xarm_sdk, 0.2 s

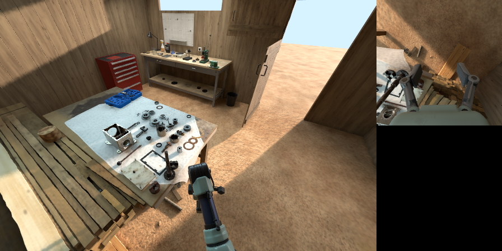R 366 -347 1047, -6 -3 -100, -49 87 0, 78. Base. Camera 247 -71 1756, 43 -64 -63, -83 -56 0
arm.set_servo_cartesian([366.2, -346.8, 1047.0, 179.8, -3.5, -150.6])
arm.set_gripper_position(690)
base.move(0.0, 0.0, 0.0)

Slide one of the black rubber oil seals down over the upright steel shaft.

arm.set_servo_cartesian([366.2, -364.8, 1049.0, 179.9, -10.5, -144.1])
